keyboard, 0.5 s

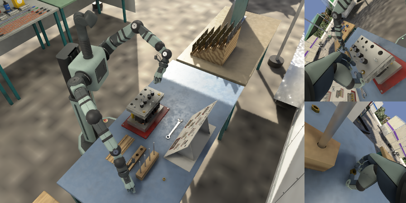R -147 1426 600, 0 100 0, 48 0 -88, 13, tips 14 21 90, 14 58 92, 5 37 62, -8 34 55. L 23 1147 1237, 0 100 0, 50 0 86, 15, tips 14 -20 91, 14 -58 91, 5 -37 63, -8 -34 55. Base. Camera 1428, -1 74 68, 100 1 0

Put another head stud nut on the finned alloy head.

R> f4 x5 thumb 1 5 0 index 1 -5 -1 L> x1
